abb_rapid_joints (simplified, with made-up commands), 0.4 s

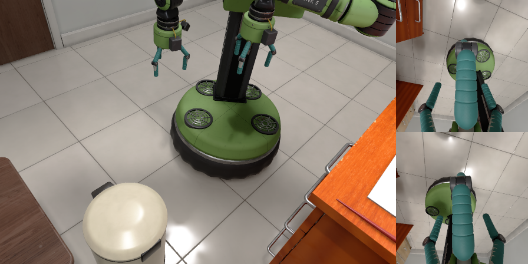R joints -1 89 -16 143 76 -81 55, 278 -307 636, 0 0 -100, 0 -100 0, 102. L joints 87 5 -83 107 89 -97 102, 343 -65 720, 0 0 -100, 0 -100 0, 102. Torso joints 471. Camera 1072 -252 1183, -69 7 -73, -1 99 10
T_ROB_R: MoveAbsJ [-0.9,89.3,-15.8,143.5,76.2,-80.8,54.6], v10, fine, tool0;
T_ROB_R: g_MoveTo 101.9;
T_ROB_L: MoveAbsJ [86.9,5.0,-83.4,107.2,88.9,-97.0,102.0], v10, fine, tool0;
T_ROB_L: g_MoveTo 102.0;
Set_torso [471.1];

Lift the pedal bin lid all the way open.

T_ROB_R: MoveAbsJ [-3.5,88.9,-13.5,143.4,75.8,-80.9,54.5], v150, fine, tool0;
T_ROB_R: g_MoveTo 102.0;
T_ROB_L: MoveAbsJ [86.6,5.0,-83.5,107.3,88.6,-97.0,102.0], v150, fine, tool0;
Set_torso [426.4];
